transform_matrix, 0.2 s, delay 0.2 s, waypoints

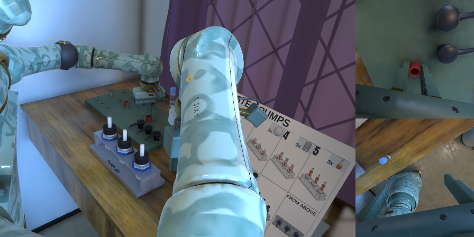R 441 -233 283, 0 0 -100, 0 -100 0, 110. L 588 406 33, 0 0 -100, -100 6 0, 22. Base. Camera 259 -546 614, 37 78 -50, 92 -39 8
right matrix: 1.000 0.000 -0.001 0.441 0.000 -1.000 0.000 -0.233 -0.001 0.000 -1.000 0.283; gripper: 0.110
left matrix: -0.058 -0.998 0.000 0.588 -0.998 0.058 -0.004 0.406 0.004 0.000 -1.000 0.033; gripper: 0.022
base: 0.000 0.000 0.000

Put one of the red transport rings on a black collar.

right matrix: 1.000 0.000 -0.001 0.441 0.000 -1.000 0.000 -0.234 -0.001 0.000 -1.000 0.283
left matrix: -0.072 -0.997 0.000 0.587 -0.997 0.072 -0.008 0.404 0.008 0.000 -1.000 0.073; gripper: 0.000
